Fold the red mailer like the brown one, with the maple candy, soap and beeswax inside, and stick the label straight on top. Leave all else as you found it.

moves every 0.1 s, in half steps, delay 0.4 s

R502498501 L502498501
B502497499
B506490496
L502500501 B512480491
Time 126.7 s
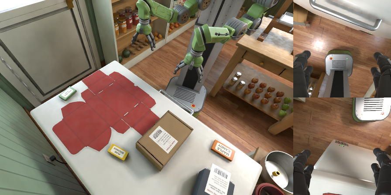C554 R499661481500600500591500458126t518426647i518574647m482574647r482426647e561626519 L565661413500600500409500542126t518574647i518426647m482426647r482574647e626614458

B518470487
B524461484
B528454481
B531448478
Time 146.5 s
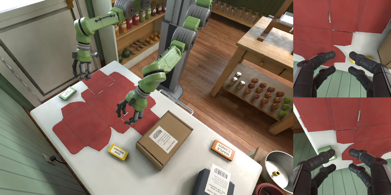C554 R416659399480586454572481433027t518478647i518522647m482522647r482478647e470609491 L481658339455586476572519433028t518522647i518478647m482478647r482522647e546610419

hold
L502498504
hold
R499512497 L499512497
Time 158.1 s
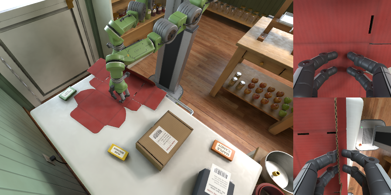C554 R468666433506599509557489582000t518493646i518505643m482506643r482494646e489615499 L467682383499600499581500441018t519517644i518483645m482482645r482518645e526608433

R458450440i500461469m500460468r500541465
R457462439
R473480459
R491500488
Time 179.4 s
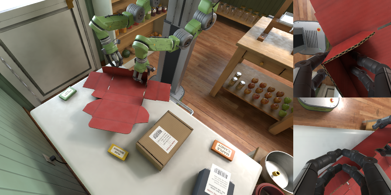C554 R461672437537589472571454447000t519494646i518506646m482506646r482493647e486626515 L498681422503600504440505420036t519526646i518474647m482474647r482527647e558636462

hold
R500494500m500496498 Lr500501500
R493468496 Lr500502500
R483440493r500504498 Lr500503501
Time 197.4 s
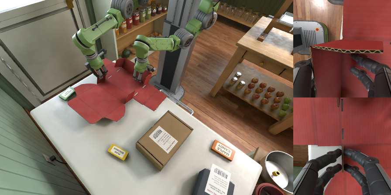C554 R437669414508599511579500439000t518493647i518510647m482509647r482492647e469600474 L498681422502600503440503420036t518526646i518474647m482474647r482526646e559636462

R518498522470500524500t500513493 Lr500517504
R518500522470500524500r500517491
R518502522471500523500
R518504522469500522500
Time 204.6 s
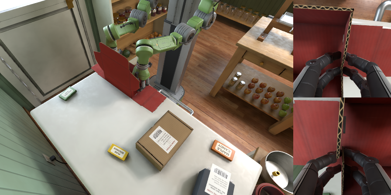C554 R448679428485597481580500439000t518495646i518508647m482506645r482493644e490632508 L495678399491599488579500438000t518506646i518493646m482494645r482507645e557624455

hold
R501512503504500498500t500506497i500490496m500491497r500509497 Lt501480489i500528483m500526485r500471484
R500504500500500500500t499500500i500499500m500499500r500501500 Lt501470480i500541468m500539471r500459470
R500502500t500499500i500501500m500501500r500499500 Lt501468477i500544464m500541467r500456466
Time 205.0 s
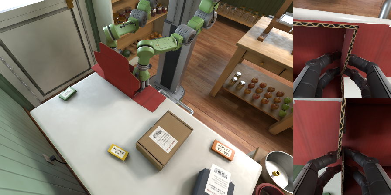C554 R448679428485597481580500439000t518495646i518508647m482506645r482493644e490632508 L494680398488598484579500439000t518506646i518493646m482494644r482507645e559627458

R500502500t500499500i500501500m500501500r500499500 Lr500456466
R498500499t500498499i500502499m500501499r500499499 Lm500541468
R498492499505500496500t500498499i500502499m500502499r500498499
R500460504516502488500t500490500i500508499m500510500r500490500
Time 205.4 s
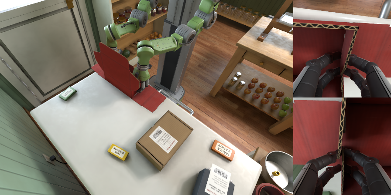C554 R448678428484596479579500439000t518493646i518509647m482507645r482492645e491632509 L494680398488598485579500439000t518505646i518493646m482495644r482507644e559627458

R498430512524504477500t501485501i500513500m500516502r500484502
R480424532517504466500t501482501i500517500m500520502r500480502
R457438556504502461500t500487500m500513501r500486501
R438460573487500458500r500493500 L502526505
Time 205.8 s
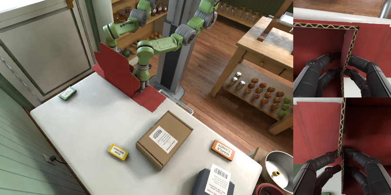C554 R448677429487598483579500439005t518491646i518512646m482510645r482490644e490631508 L494680398488598485579500438000t518505645i518493646m482495643r482507644e559627458

R429482581475500458500t500497500r500498500
R427510580472500461500m500501500
R430534571471500465500 L502526505504500498500
R438554557476500470500
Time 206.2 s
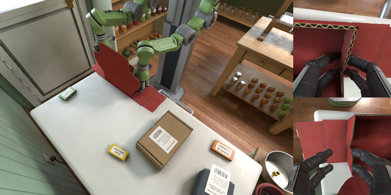C554 R443662438510599490577485438040t518472647i518528646m482528647r482471646e482618504 L494680398488598485579500438000t518505645i518493646m482495643r482506644e559627458

R443568548480500475500
R446574543481502478500
R449576542482502478500
R450576540482500478500
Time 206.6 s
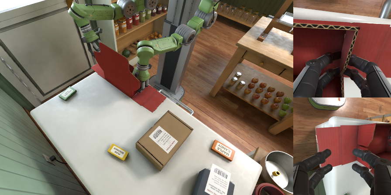C554 R429665454537588469568452444044t519470647i518530646m482530646r482470646e470617514 L494680398488598484579500439000t518505645i518493646m482495643r482507644e559627458

R452572537483500481500
R469546522490500490500
R490516506
R501502498
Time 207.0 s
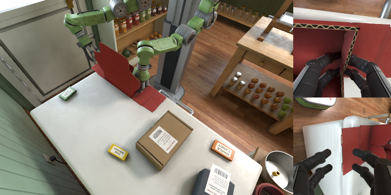C554 R418681463552574457557433453044t519470647i518530646m482530646r482470646e457621518 L494680398488598484579500439000t518505645i518493646m482495643r482507644e559627458

R504500498502502501500
hold
R501504498t500498500i500503500m500503500r500498500
R506518494t500493500i500507500m500507500r500493500
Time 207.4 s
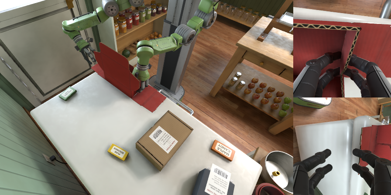C554 R412688467558566453552425458044t519470647i518530646m482530646r482470646e445620520 L494680399488598484579499439000t518505645i518493646m482495643r482507644e559627458

R511534488m500507500
R516538484
R518536485
R519524483
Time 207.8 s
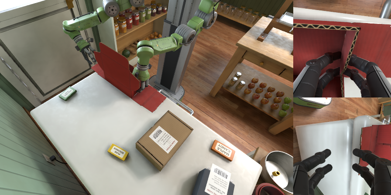C554 R413689467557567452551426458046t519469647i518531646m482531646r482469646e445621520 L494680399488598484579500439000t518505645i518493646m482495643r482507644e559627458

R519508483
R513490489
R508474493
R509454492i500503500
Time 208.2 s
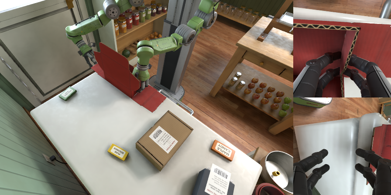C554 R416697464558567452551425458057t519463647i518536646m482537646r482463646e446624518 L494680399488598484579500439000t518505645i518493646m482495643r482506644e559627458

R513436489502498501500m500503500
R522424482i500504501m500504501
R529420477502500504500
R536422470504500505500i500503501
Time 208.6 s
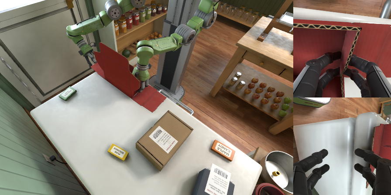C554 R418693463557567452551425458055t519463647i518534646m482535646r482463646e449625518 L494680399489598484579499439000t518505645i518493646m482495643r482507644e559627458

R543428465506498506500m500502500
R555434455509498508500
R565442447512500511500i500501500
R565450447510500510500
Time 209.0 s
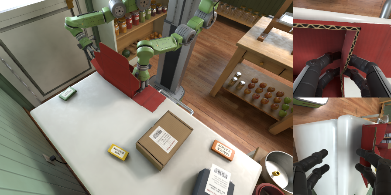C554 R422677459555569453553427457058t519463647i518537647m482537647r482463646e455621519 L494680399488598484579500439000t518505645i518493646m482495643r482506644e559627458

R557458452507498508500i500500499m500500499
R549474459507498508500
R545492461507500508500i500500499
R548506460508500509500
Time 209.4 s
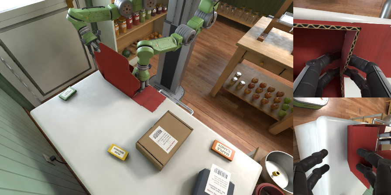C554 R434664450550576458558435452059t519463647i518538647m482538647r482463646e466617517 L494680399488598484579500439000t518505645i518493646m482495643r482506644e559627458

R550512457512500511500m500500501
R545516461510500510500
R537520468507500508500i500501501
R526530478507500508500i500502501m500504501
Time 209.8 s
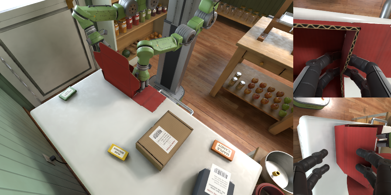C554 R444659441545581462563442449058t519463647i518537646m482537646r482463646e474616514 L494680399488598484579500439000t518505645i518493646m482495643r482506644e559627458

R518536485509500512500m500505501
R514538487513500514500m500506501
R514534487514500515500
R514528487517500519500i500499500m500503501
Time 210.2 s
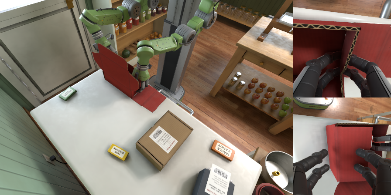C554 R452663434538587468567450445057t519463647i518536646m482534646r482463646e479618511 L494680399488598484579500439000t518505645i518493646m482495643r482506644e559627458

R512526491518500522500i500499500m500501500
R508524493518500522500m500499500
R506520494514500520500 L502526504
R502514497509500512500i500499500m500498500
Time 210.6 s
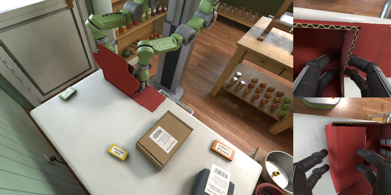C554 R455669431529593476571462441059t519463647i518538646m482539647r482463646e482620508 L494680399488598484579500439000t518505645i518493646m482495643r482506644e559627458

hold
Ri500499501m500498500
hold
hold
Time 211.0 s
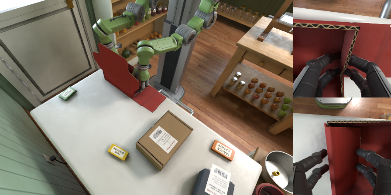C554 R457673430516598487575480438058t519463647i518537646m482539647r482463646e485621505 L494680398488598484579500439000t518505645i518493646m482495643r482506644e559627458

hold
R497504501503500502500t500501500i500499500r500501500
R497506501t500505500m500499500r500505501
R496506502502500504500e501510498 Le498504499
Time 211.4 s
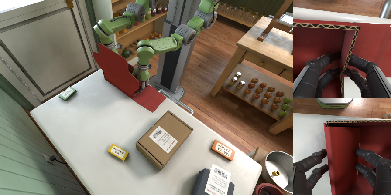C554 R457674430515598487576481437058t519463647i518537647m482538647r482463646e485621504 L494680398488598484579500439000t518505645i518493646m482495643r482506644e559627458

R496506502504500505500t500505500i500500499m500500499r500505500
R496506502504500505500t500505500r500505500
R495504502502500504500t500505500r500506500
R495506502502500504500t500505500i500500501
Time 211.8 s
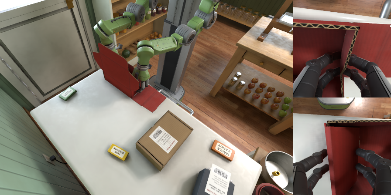C554 R457674431514598489576482437055t519466647i518537647m482538647r482465647e485620504 L494680398488598484579500439000t518505645i518493646m482495643r482506644e559627458

R495506502504500505500t500499500m500500501r500506500
R496504502t500506498i500489499m500490499r500509497
R496504502502498504500i500490498
R495504502504498505500t500506499i500490499m500490499r500507498
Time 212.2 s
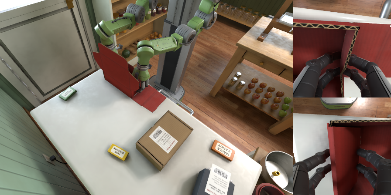C554 R456675431511599491576486437051t519471647i518539646m482539646r482471647e486622504 L494680398488598484579500439000t518505645i518493646m482495643r482506644e559627458

R495504502504500505500
R495502502t500505500i500491499m500492499r500508499
R496500502502500504500t500505499m500492499
R495498504502500504500t500505499i500491498m500491498r500508498
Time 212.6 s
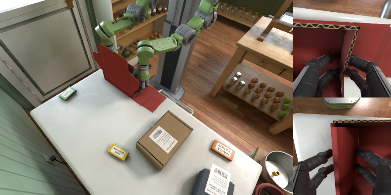C554 R455676432508599494577490437041t519476645i518534646m482534646r482477645e486622503 L494680398488598484579500439000t518505645i518493646m482495643r482506644e559627458

R495498502502500504500t500506498i500490498m500491498r500510497
R495498502502500504500t500507499i500489498m500490498r500511497
R495498502502500504500t500506499i500489498m500490498r500510497
R496498502502500504500t500507499i500489498m500489498r500511497
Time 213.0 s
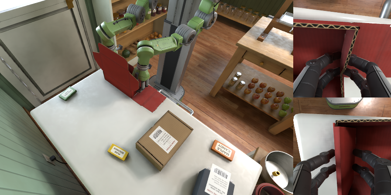C554 R454676433505600496577493437032t519481645i518529646m482529646r482481645e486622503 L494680398488598484579500439000t518505645i518493646m482495643r482506644e559627458

R496498502505500503500t500508498i500488497m500489497r500512496
R497498501505500503500t500508497i500488496m500489497r500513495
R498498499502500504500t500508497i500488496m500489497r500514495
Rt500508497i500489496m500490497r500514494
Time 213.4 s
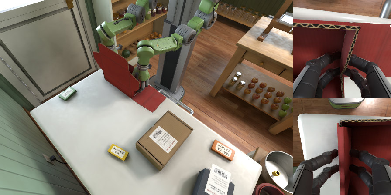C554 R453676434502600498577497436018t519487644i518521645m482521644r482488644e486622503 L494680398488598484579500439000t518505645i518493646m482495643r482506644e559627458

R502498497t500508497i500489496m500490496r500514494
R502498497t500509497i500488496m500488496r500515493
Rt500509496i500486495m500487495r500516492
Rt500510495i500485493m500486494r500517491
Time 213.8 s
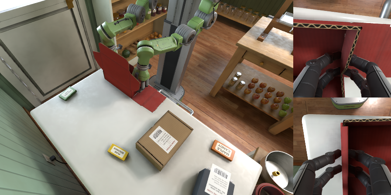C554 R452675434500600500577500436005t519493643i518514643m482514643r482494643e487621502 L494680398488598484579500439000t518505645i518493646m482495643r482506644e559627458

Rt500511494i500484492m500484493r500518490
R502498497i500483492m500483493r500519490
Rt500512494i500482492m500482492r500521489
Rt500513493i500481491m500481491r500522488
Rt500514492i500480490m500480490r500523487
Ri500478489m500479490r500523486
Rt500515491m500478489r500524485
Rt500516491i500476488m500477488r500525484
R502508497502500504500i500475487m500476487r500526483
R505516496505500507500t500517490i500474486m500475486r500527482
R505518496507498508500
R505518496507498508500t500519488i500473485m500474485r500530480
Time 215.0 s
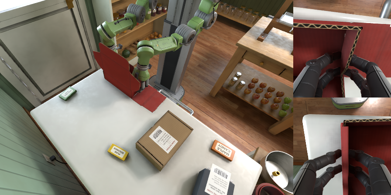C554 R452675434500600500577501436003t519494643i518514644m482514644r482494643e487621502 L494680398488598484579500439000t518505645i518493646m482495643r482506644e559627458

R505524496508500509500
R505532496509500508500t500521487i500472484m500473485r500532478
R505538496509500508500i500470483m500471484
R505544496508500507500t500522486i500470482m500470483r500533477
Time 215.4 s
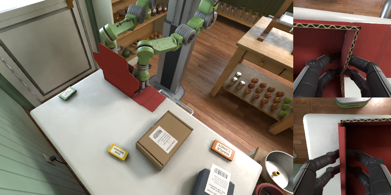C554 R452677434494600504577507437003t519494643i518513643m482513643r482494643e488622501 L494680399488598484579500439000t518505645i518493646m482495643r482506644e559627458

R504546498507500504500t500523486i500469482m500470483r500534476
Rt500524485i500469482m500470482r500536475
R501544498t499525485i500468482m500469482r500537474
Rt499526484i500468481m500468481r500538473
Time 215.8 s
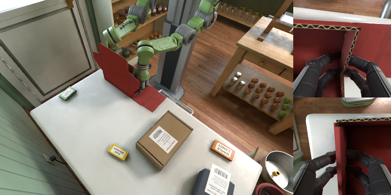C554 R452677434487599509576516437002t519493643i518511642m482512642r482493643e489622499 L494680399488598484579500439000t518505645i518493646m482495643r482506644e559627458

Rt500526483i500467480m500467480r500538472
Rt500527483i500466479m500467479r500539471
hold
R502550497504500500500
R504554498507500504500
R504560498509500505500
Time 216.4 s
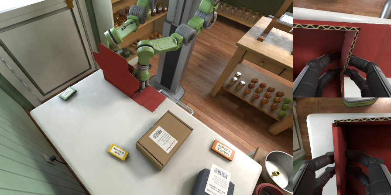C554 R452677434485598510576518437002t519493643i518511641m482511641r482493643e489622498 L494680399488598484579500439000t518505645i518493646m482495643r482506644e558627458

R503564499511500504500
R501564498
R493506492501500498500 L493506492501500498500
R493506492501500498500
hold
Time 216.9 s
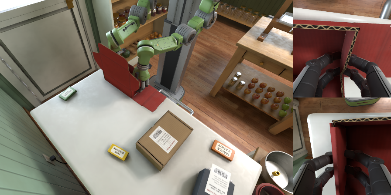C554 R452678434482598512575522438002t519492643i518510640m482510640r482492643e490622497 L494680399488598484579500439000t518505645i518493646m482495644r482506644e558627458

hold
hold
R503512506495500488500
R501514507489502475500
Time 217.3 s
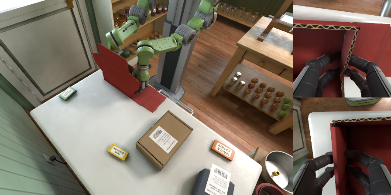C554 R451677432482597514575523438003t519492644i518511641m482511641r482492643e490621496 L493680397488598483579499439000t518505645i518493646m482495644r482506644e558627458

R499514506485502469500
R499514506485502466500t500527482i500466478m500466479
R500516504485502466500i500465477m500465478r500538473
R502518505486502467500i500464475m500464477r500537474
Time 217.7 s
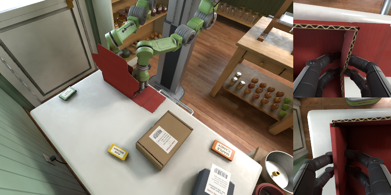C554 R451677432484598512576520438002t519492644i518511641m482511641r482493643e489621497 L493680397488598483579499439000t518505645i518493646m482495644r482506644e558627458

R502518505486502467500
R502518504487502465500i500463473m500463475r500535476
R502520504486502464500
R503520502487502465500t500524485i500461471m500461473r500534478
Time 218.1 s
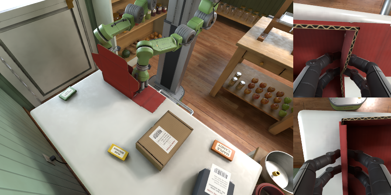C554 R451677432507600500577494436002t518493643i518512643m482512642r482494642e484620500 L493680397488598483579499439000t518505645i518493646m482495644r482506644e558627458

R506520501493500475500i500459469m500459472
L501508503
R509518500502500492500t500523484i500461472m500461475r500535476
hold
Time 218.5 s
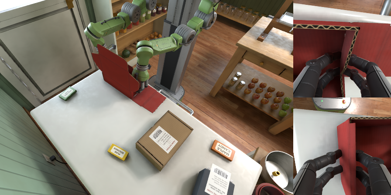C554 R450678433528595487572470438003t518495643i518514644m482515643r482495641e478620503 L493680397488598483579499439000t518505645i518493646m482495644r482506644e558627458

hold
R509520500 L500504504506502497500t500475484i500535475m500533477r500465476
R507524499 L500500504513502493500t500491496i500514494m500513494r500486494
L501500503517502491500t500501500i500500501m500500501r500500501
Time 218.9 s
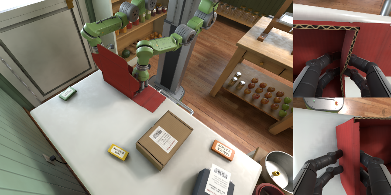C554 R450678433535592483569462439003t518496642i518515645m482516644r482495640e476620503 L493680398488598483579499439000t518505645i518493646m482495644r482506644e558627458

L500500500518502489500i500499500m500499500r500501500
L498502499519502488500t500501499i500499499m500499500r500501500
L499496497516502488500t500501499i500499498m500499499r500501499
L504464498t500506500i500495499m500494500r500505500
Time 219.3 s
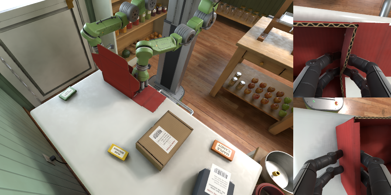C554 R450678433536592483569462439002t518497642i518515645m482516644r482496640e476620503 L493680398490599487579500439000t518506646i518493646m482494644r482507644e557626456

L505434498504500498500t500512500i500491500m500488501r500511501
L503420506503498502500t500509501m500489502
L499420518504498505500m500494502r500505501
L483442543511494513500
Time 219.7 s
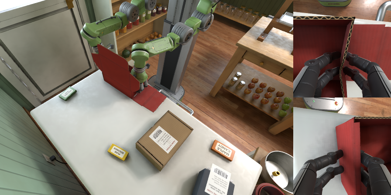C554 R450678433536592483569461439002t518497642i518515645m482517644r482496640e476620503 L493679398498600498578501438002t518508646i518490646m482492645r482510645e552621451

L465462570518490522500
Re498502496 L457478584523488524500e514510524
L454482585525488525500
L453488584526488526500
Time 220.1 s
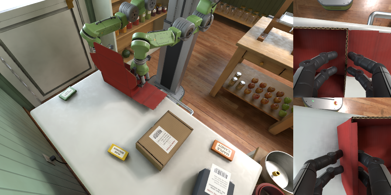C554 R450678432536591482569461439002t518496642i518515645m482516643r482496640e476620503 L494663400497600501579503438021t518519647i518482646m482481646r482519646e552613451

L454492582525490528500
L452502581525492525500
L448508579525492525500
L448512576525492525500
